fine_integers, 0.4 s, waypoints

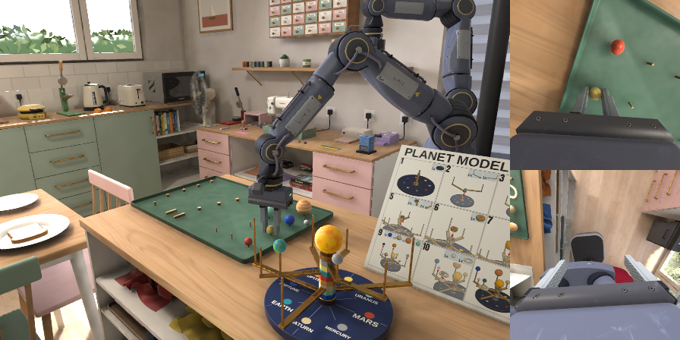R 354 -131 1247, 0 0 -100, 0 -100 0, 110. L 457 494 867, 0 0 -100, 100 3 0, 24. Base. Camera 37 1325 1317, 47 -84 -29, -88 -48 -3
35359,-13131,124725,31410,-4,-32,11000,45734,49446,86651,-21874,-22549,-43,2408,0,0,0

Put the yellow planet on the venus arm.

35378,-13129,124720,31417,-4,-17,11000,45735,49524,88150,-21881,-22547,-58,1669,11,1,0
